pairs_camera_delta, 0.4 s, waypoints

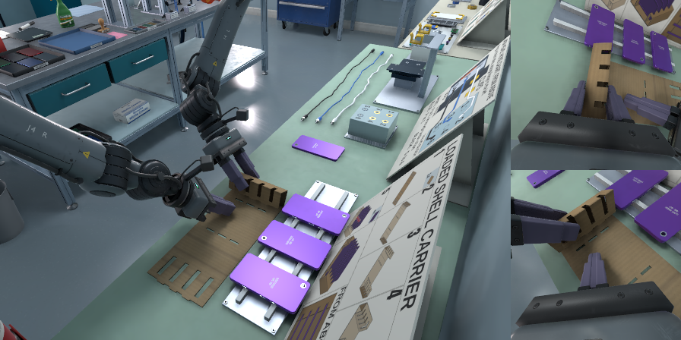R -64 87 801, 67 32 67, 45 54 -71, 0. L -19 25 844, 55 83 4, -54 39 -75, 39. Base. Camera 586, -3 -78 -62

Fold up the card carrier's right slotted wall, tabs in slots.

R: position x=-5 y=+7 z=+5 rotation rx=+0.1 ry=-0.9 rz=+0.8 | L: position x=-6 y=+2 z=-9 rotation rx=-1.6 ry=-0.7 rz=+1.2 grip=+15 | base forward=+0 left=+0 turn_left=+0.0
